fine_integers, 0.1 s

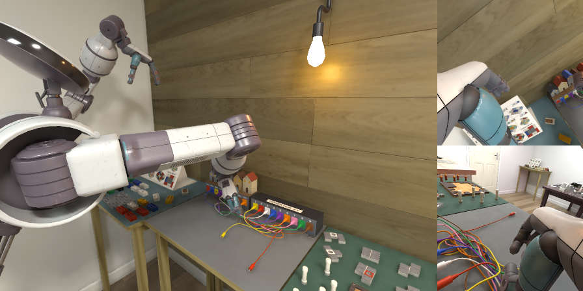R 702 -214 50, 11 -43 -90, -81 -56 17, 7, tips 24 39 133, 26 78 135, 9 54 93. L 543 252 647, 0 0 -100, -100 0 0, 119, tips 21 14 152, 30 -130 154, 6 -130 154. Base. Camera -18 -770 570, 71 67 -22, 69 -73 -2
70183,-21448,5016,24749,-12376,4164,732,2401,3850,13311,2644,7830,13546,872,5415,9261,54325,25234,64659,-22206,22220,-44,11900,2147,1367,15190,2992,-12961,15360,583,-13011,15448,0,0,0

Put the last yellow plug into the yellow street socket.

68418,-21382,4877,22034,-17032,3057,733,2408,3835,13309,2565,7802,13540,882,5380,9252,54334,25118,64674,-22206,22219,-40,11900,2147,1367,15190,2992,-12960,15360,583,-13011,15448,9,-2,5
